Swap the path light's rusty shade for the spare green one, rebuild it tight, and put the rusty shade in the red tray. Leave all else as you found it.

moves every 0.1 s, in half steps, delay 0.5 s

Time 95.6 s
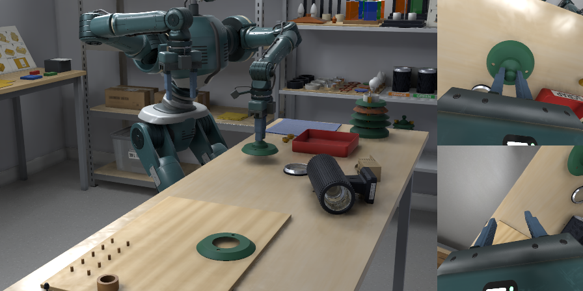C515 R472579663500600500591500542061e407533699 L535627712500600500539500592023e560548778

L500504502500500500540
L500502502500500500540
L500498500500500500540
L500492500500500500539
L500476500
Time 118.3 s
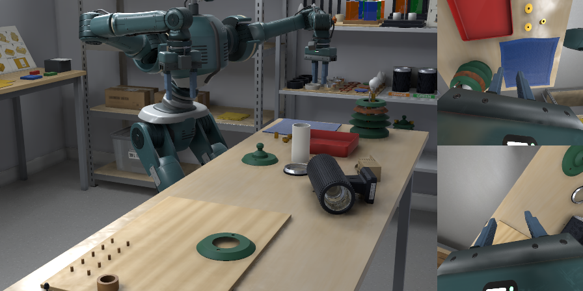C515 R472579663500600500591499542061e407533699 L601591794499600500424500565028e594538868

L601502522500480498500
L589518517500482498500
L573528512500484498500
L542522506500490498500
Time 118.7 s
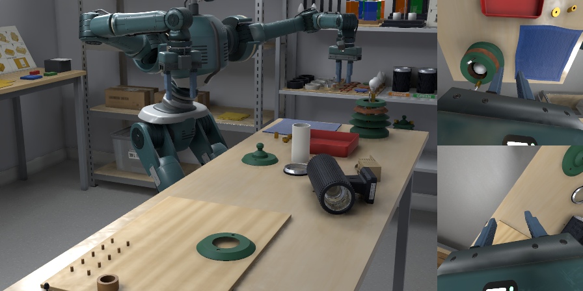C515 R472579663500600500591500542061e407533699 L622591799500600500416500554028e595539868

L514508501
hold
hold
L498526498
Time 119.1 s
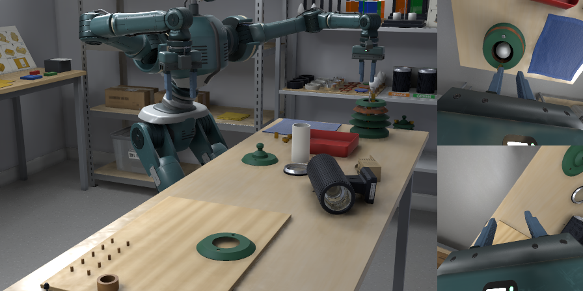C515 R472579663500600500591500542061e407533699 L644594804500600500409500540028e596540862

L496552498
L498548500500498500500
L500532500
L500514500
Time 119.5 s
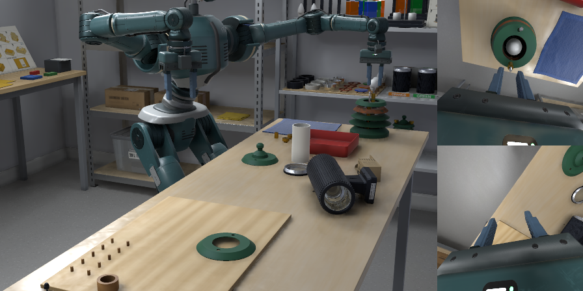C515 R472579663500600500591499542061e407533699 L646595805500600500408500539028e597540861

hold
L498500500
hold
L500500500500500500472
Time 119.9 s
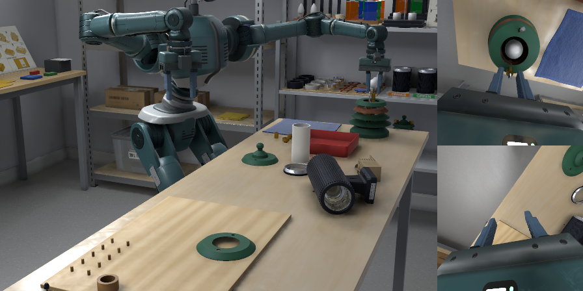C515 R472579663500600500591500542061e407533699 L646605805500600500408500538028e597543861

hold
hold
hold
L500496500
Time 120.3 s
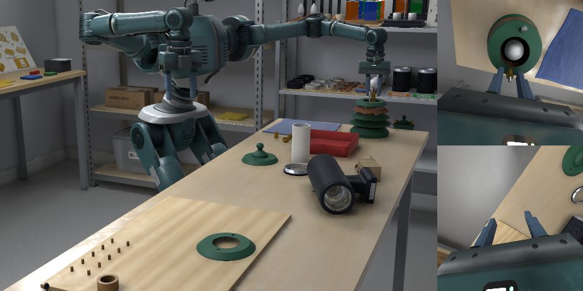C515 R472579663500600500591500542061e407533699 L645605805500600500408500539028e597544861

L500482500
L500464500e498482498
L500444500
L496432498500502500500
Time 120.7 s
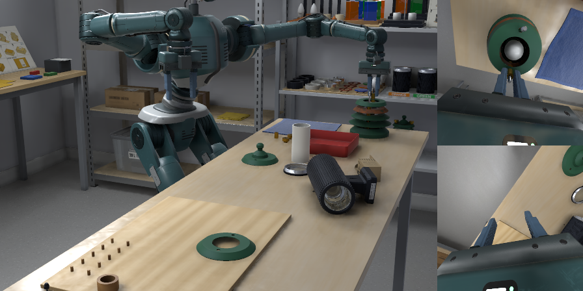C515 R472579663500600500591500542061e407533699 L645605805500600500408500538014e597544861

L471442484500506500500
L442460469502512500500
L420482459502514500500
L409496451500514502500e496488504
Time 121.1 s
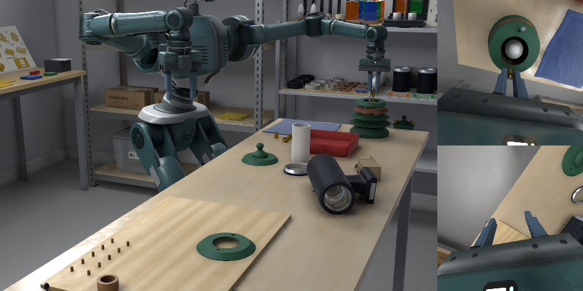C515 R472579663500600500591500542061e407533699 L645598805500600500408500538014e597540861

L403502450500514502500e498486494
L401500448500516502500e501490484
L403500448500516502500e501490478
L405502450500514502500e502486470
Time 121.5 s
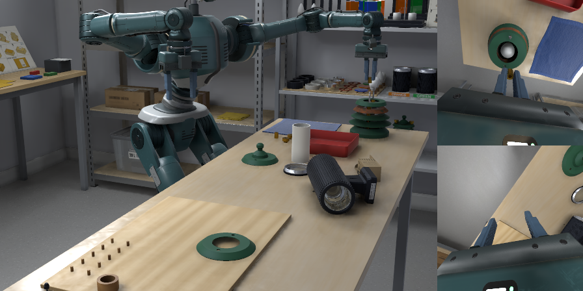C515 R472579663500600500591500542061e407533699 L637588800501600500410501544014e596537862

L403502448500514502500e502484462
L403500448500514500500e501484456
L405500450500514500500e499484450
L405500450500516502500e497482444
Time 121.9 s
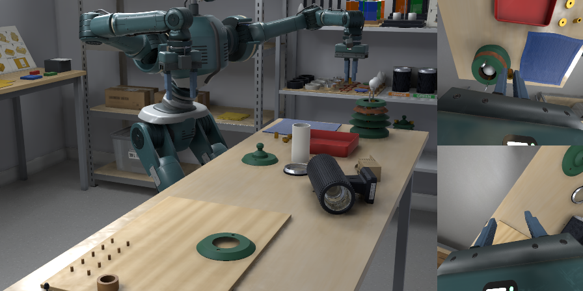C515 R472579663500600500591500542061e407533699 L613588787500600500417500556014e596535859

L405504450500516502500e494482436
L405508448500514500500e490484429
L407520451500516500500e488492425
L413536453500518502500e488504425
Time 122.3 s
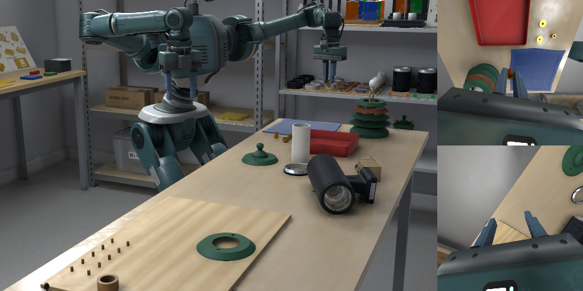C515 R472579663500600500591500542061e407533699 L594588776501600500423500563014e596531849

L424560460500520502500e490516429
L442580469498520500500e492528437
L463594480498520500500e497538454
L481604489500518502500e500548464
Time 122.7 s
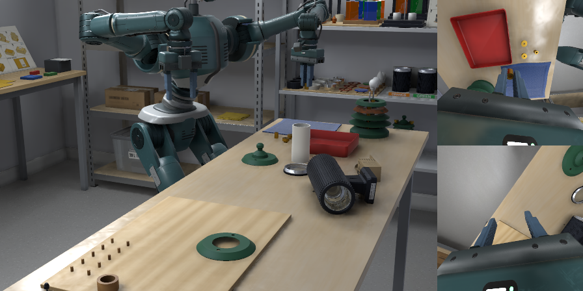C515 R472579663500600500591500542061e407533699 L570591763501600501432500573014e594527833

L492608496500516502500
L498606498498514500500
L500592500498510500500
L500578500
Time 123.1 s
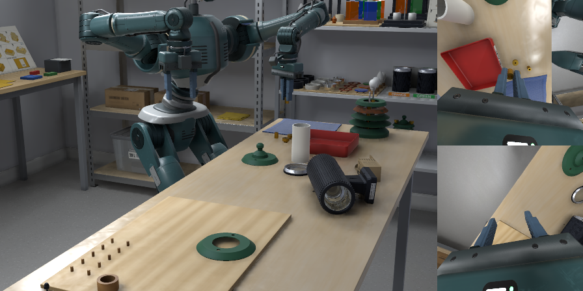C515 R472579663500600500591500542061e407533699 L557605756501600500443500582014e592533819

L502550500500502500500
L500526500e496508492
L500510500
hold
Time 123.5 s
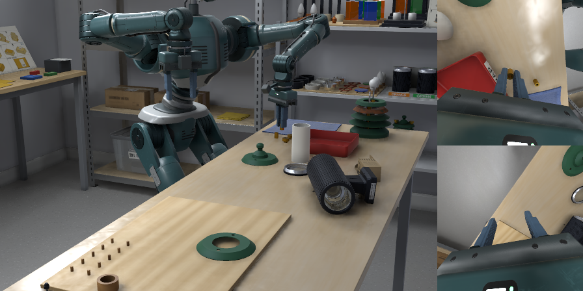C515 R472579663500600500591500542061e407533699 L555631756500600500453500589014e592546813

L500506500500500500500
hold
L500504500500500500517
hold
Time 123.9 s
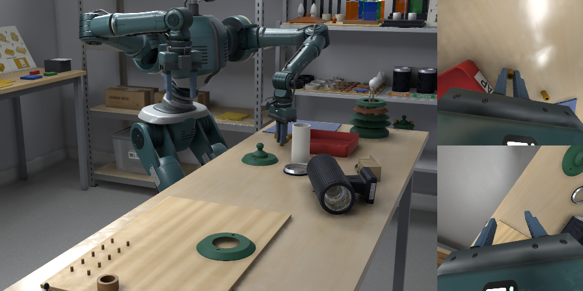C515 R472579663500600500591500542061e407533699 L556637755500600500454500589014e591549811

L500502500
L500496500
L500490500
L500474502
L500454502
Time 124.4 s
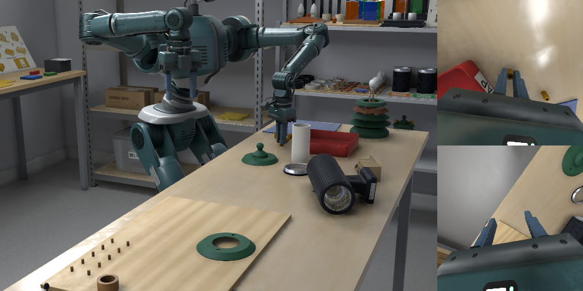C515 R472579663500600500591499542061e407533699 L556638755500600500455500589020e592549811

L500428500500494500500
L502408500500490500500
L504398502502486500500e499444522
L510398507502484500500e496442526
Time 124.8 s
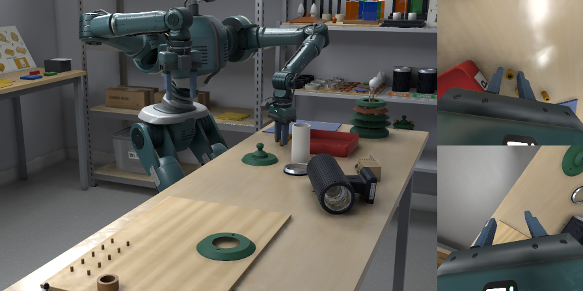C515 R472579663500600500591500542061e407533699 L555636755500600500454500589031e592548812

L525402511500482500500e502450540
L541410518500480500500
L559428527502480500500
L576444532502480500500
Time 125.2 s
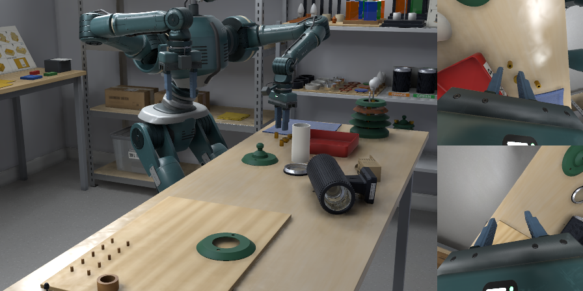C515 R472579663500600500591500542061e407533699 L556619756500600500450500586031e592538817

L588464537500480500500
L594482541500482500500
L594494541500484500500e508510563
L596498542500486498500e505508556
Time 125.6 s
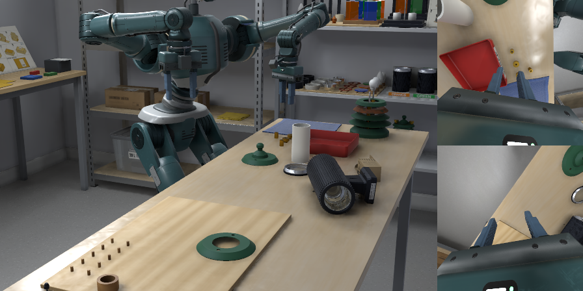C515 R472579663500600500591499542061e407533699 L565596760500600500436500577031e593529828

L598500542500486498500e503512550
L596500542500484500500e502512542
L596500542500484500500
L594500541500486498500
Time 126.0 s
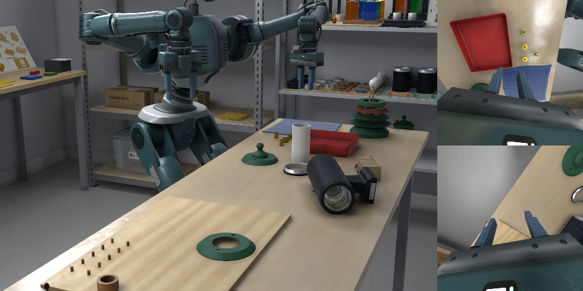C515 R472579663500600500591499542061e407533699 L582591768499600500427500568031e596531843

L596500542500486498500
L596500542500484498500
L596500542500484500500
L594502541500484500500e502504498
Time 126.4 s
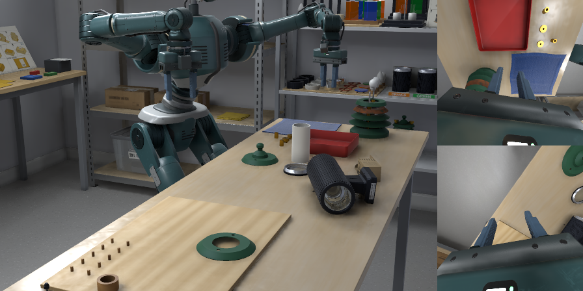C515 R472579663500600500591499542061e407533699 L606591779499600500418500558031e596533853

L582516537500486498500e502504494
L566528528500488498500
L537522514500492498500
hold
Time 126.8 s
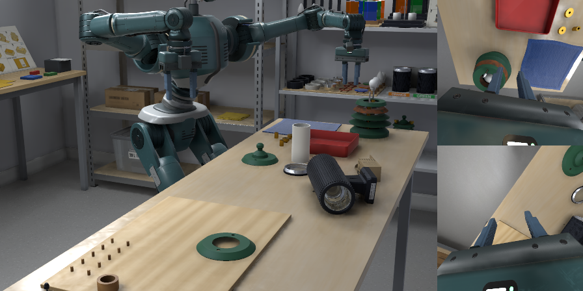C515 R472579663500600500591499542061e407533699 L625591787500600500413500549031e597537857

L500500500
hold
hold
hold
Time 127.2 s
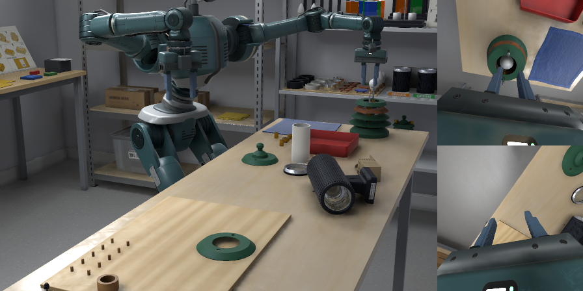C515 R472579663500600500591500542061e407533699 L642595795500600500408500540031e597539855

L500526500
L500552500
L500554500500498502500
L498542498
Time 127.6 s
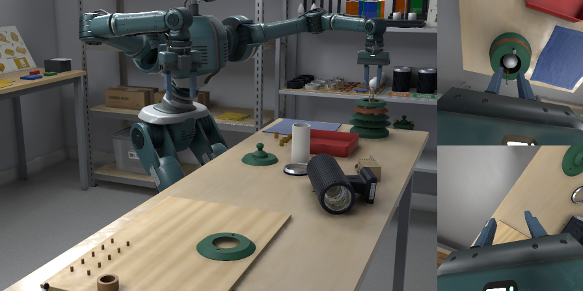C515 R472579663500600500591500542061e407533699 L642595795500600500408500539031e597539855

L498532498
L500524500
L500512500
hold
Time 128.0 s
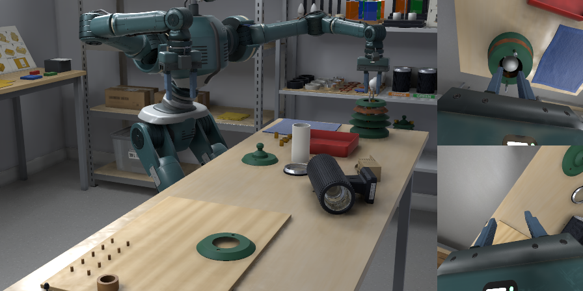C515 R472579663500600500591500542061e407533699 L642604795500600500408500539031e598542855

hold
L500502500500500500513
hold
hold
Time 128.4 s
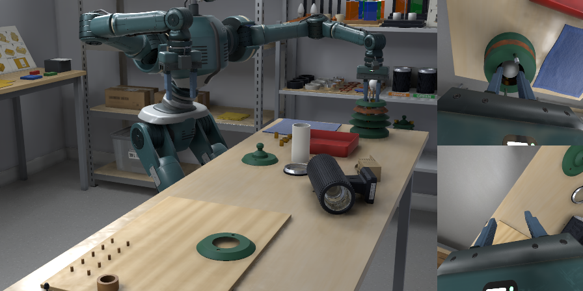C515 R472579663500600500591500542061e407533699 L642609795500600500408500539031e598544855

L500496500
L500482500
L500462500
L500444500e496474500
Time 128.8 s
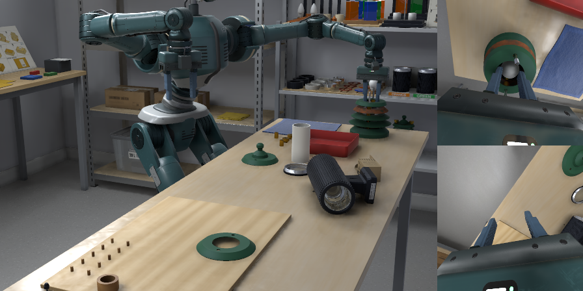C515 R472579663500600500591500542061e407533699 L642609795500600500408500539038e598544855

L498432500
L488430495500506498500
L471438488502510498500
L441462475502514500500
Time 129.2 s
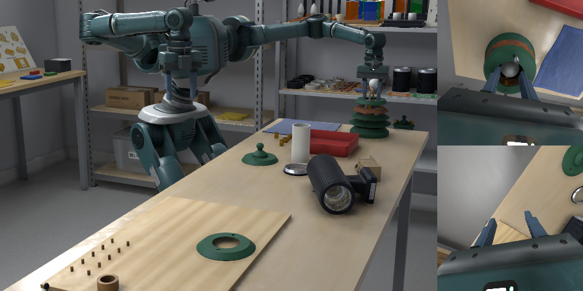C515 R472579663500600500591500542061e407533699 L642605795500600500408500539039e598543855

L414488463500518502500
L402500460500520500500e496486504
L400502458500520500500
L400502456500520502500
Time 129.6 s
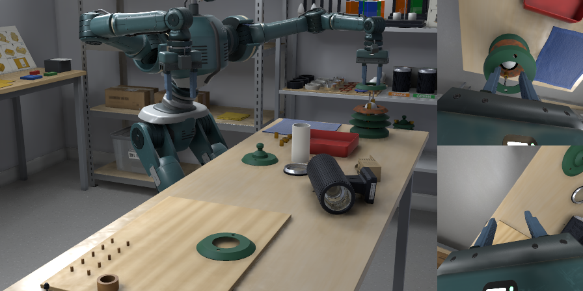C515 R472579663500600500591500542061e407533699 L637589793501600500410501543039e597537856

L400502456500520502500
L400500458500518502500
L400500458500520500500e498482462
L400500456500520500500e495476454
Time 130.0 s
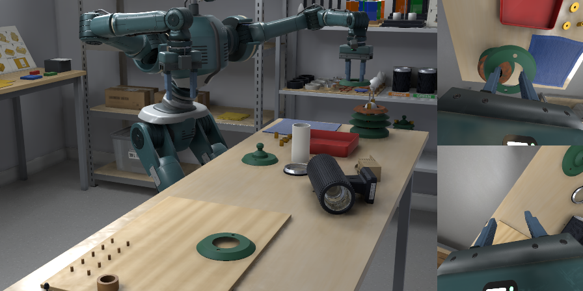C515 R472579663500600500591500542061e407533699 L615589783501600500418501557039e596534856

L400500458500518502500
L400500458500520502500
L402502458500520502500
L400500456500520500500
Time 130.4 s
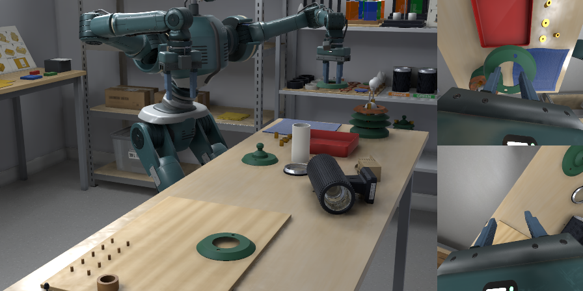C515 R472578663500600500591500542061e407533699 L596589775501600500426501567039e596532849

L402500456500520500500e478480427
L402504458500520502500
L404508458500520502500
L408524461500522500500
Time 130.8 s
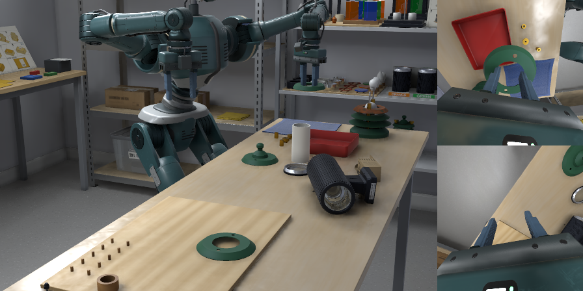C515 R472579663500600500591500542061e407533699 L574589765500600500437500578040e595528836

L412542461500526500500
L428562468500526502500e470522428
L443582475500526502500
L465596484498524500500
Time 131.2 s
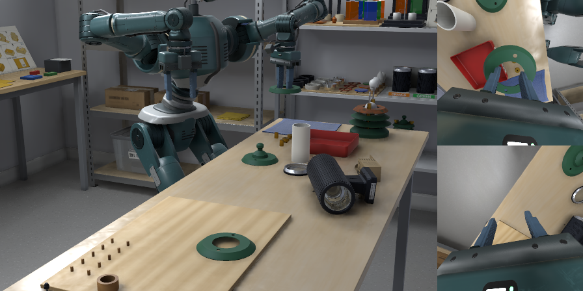C515 R472579663500600500591500542061e407533699 L552590755500600500450500586040e589525819

L482604491498522500500
L492606498500522502500
L498602500500520502500e497556480
L502588500498514500500e495546484
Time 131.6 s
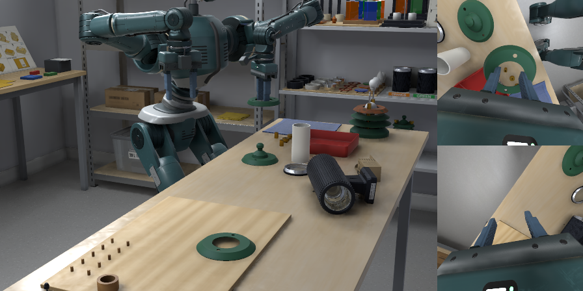C515 R472579663500600500591500542061e407533699 L535606747500600501470500595040e582530803

L502572500e495538488
L500548500500502500500
L500524500
L500508500
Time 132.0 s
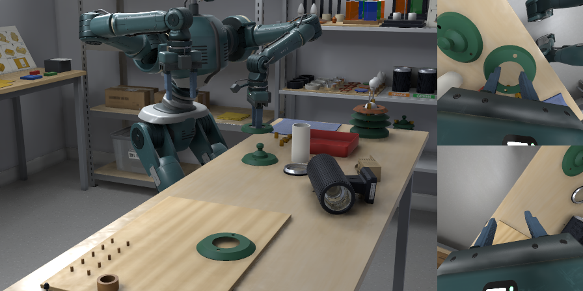C515 R472579663500600500591500542061e407532699 L533627747500600501484499599040e581543796

hold
hold
L502502500500500500490
L502502500500500500490
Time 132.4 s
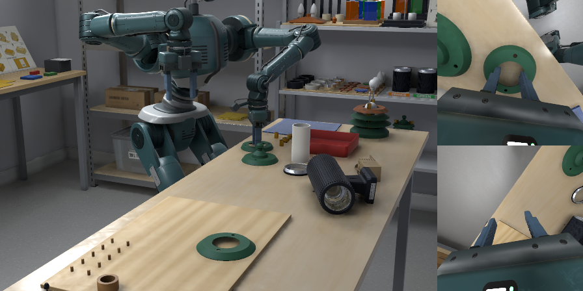C515 R472579663500600500591500542061e407533699 L533638747500600500488500599039e580550794

L500498500
L500490500
L500470500
L500448500500498500500
L500422502500492500500
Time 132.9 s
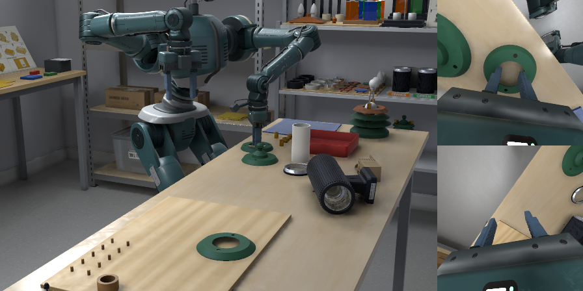C515 R472579663500600500591500542061e407533699 L533639747500600500488500599029e580550794

L502402500500484500500e503440518
L506394502502480500500
L512396505502478500500
L529402512500474500500
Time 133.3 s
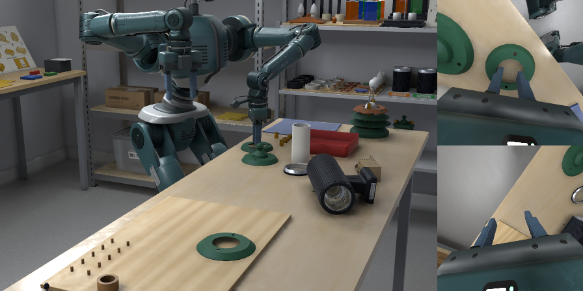C515 R472579663500600500591500542061e407533699 L533630747500600500486500599029e581546796

L547410519500472500500
L567428524502472500500e522462563
L584448529502472500500
L596468534500474498500
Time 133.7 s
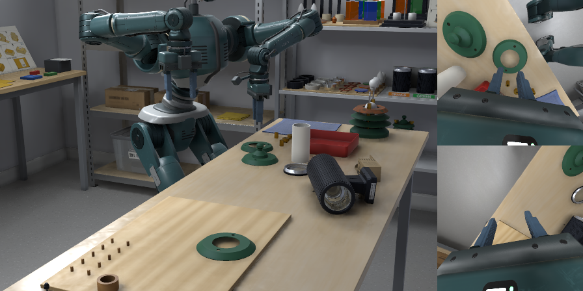C515 R472579663500600500591499542061e407533699 L536606747500600500470500596029e582534801

L600486536500478498500
L602496536500478500500
L600500536500478500500
L602500536500478498500e514508563
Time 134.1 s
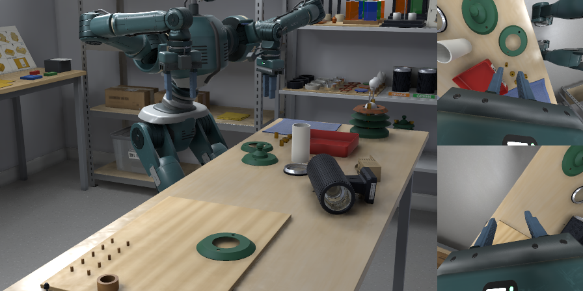C515 R472579663500600500591499542061e407533699 L552592753500600500450500587029e588526815

L602500536500480500500
L600500534500480500500
L604500536502478498500
L602500536500480498500
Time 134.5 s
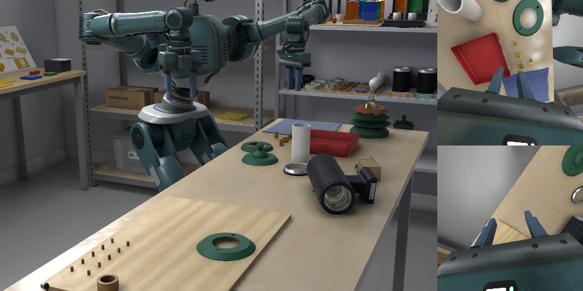C515 R472579663500600500591499542061e407533699 L574591762500600500436500577029e594529832

L600500536500480500500e502508532
L600500536500478500500
L602498534500478498500
L600500536500480498500
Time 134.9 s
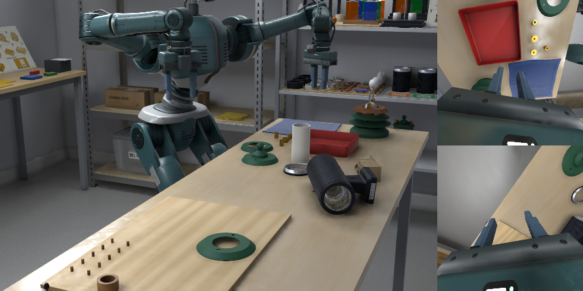C515 R472579663500600500591499542061e407533699 L597591770500600500424500566029e596532844

L600502536500480498500
L588516529500480500500
L573528524500482500500e503510490
L541522514500488498500
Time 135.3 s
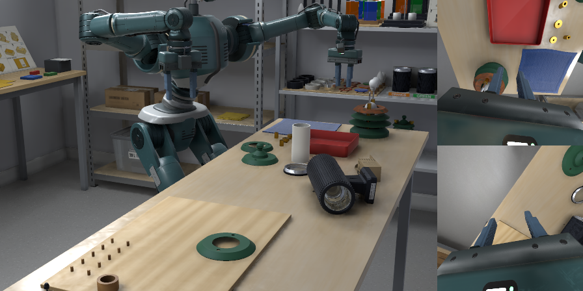C515 R472579663500600500591499542061e407533699 L617591778500600500416500554029e597534850

hold
hold
hold
L500530498
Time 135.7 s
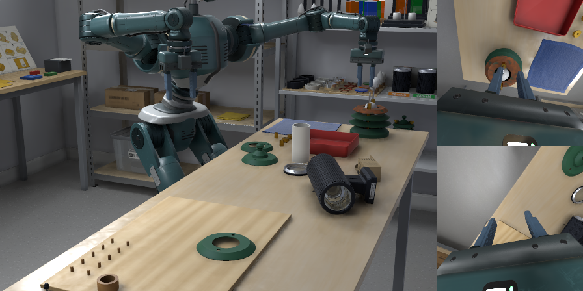C515 R473579663500600500591500542061e407533699 L638595786499600500408499539029e598537849

L500558498
L498562500
L498552500
L500538500
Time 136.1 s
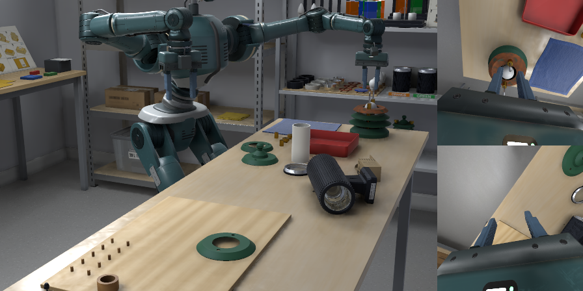C515 R472579663500600500591500542061e407533699 L638595786500600500408500539029e598537849

L500528500
L500514500
hold
hold
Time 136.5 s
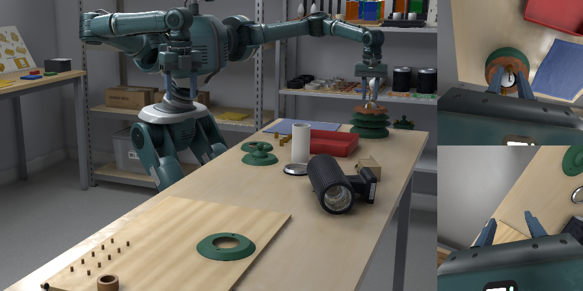C515 R472579663500600500591500542061e407533699 L638607786500600500408500539029e599542848

L500500500500500500471
hold
hold
hold
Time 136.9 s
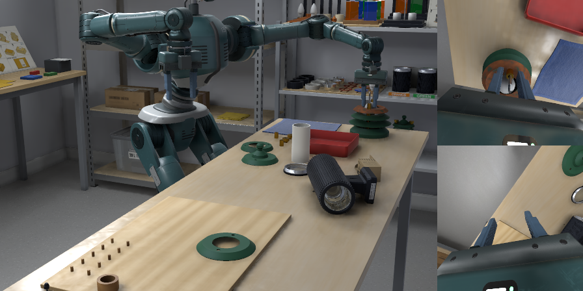C515 R472579663500600500591499542061e407533699 L638611786500600500408500539029e599544848

hold
hold
L500490500
L500474500
L500454500e496478502
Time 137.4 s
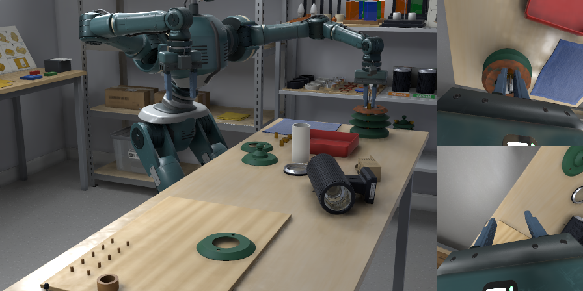C515 R472579663500600500591500542061e407533699 L638611786500600500408500539014e599544848

L500436500e494470502
L498426500e494470502
L496424500500502500500
L474440496500508500500
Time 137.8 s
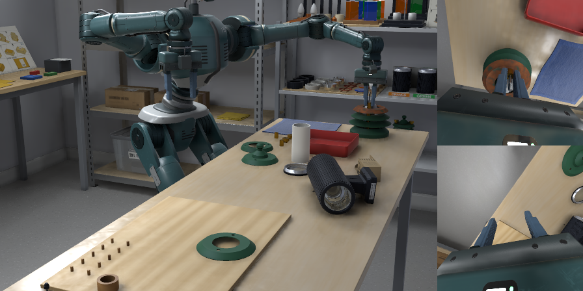C515 R472579663500600500591500542061e407533699 L638609786500600500408500539014e599543848

L434466490500514500500
L407486487502518500500
L397496486502520502500
L393500484500520502500e495488514
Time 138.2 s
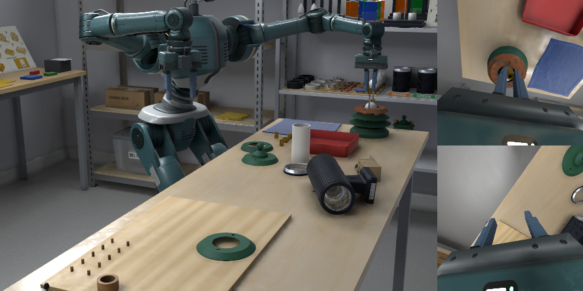C515 R472579663500600500591500542061e407533699 L637591785500600500408501540014e597537849

L391502484500520502500e496486506
L391502486500520502500e496488498
L393502484500520502500
L391502484500520502500
